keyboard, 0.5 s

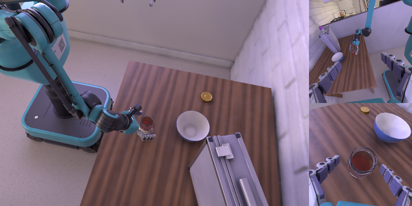R 31 961 476, 60 74 32, 47 0 -89, 116. L -36 643 889, -15 43 -89, -98 5 19, 116. Camera 1005, 6 85 52, 100 -7 0

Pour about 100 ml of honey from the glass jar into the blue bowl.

R> d1 f2 w1 q1 x40
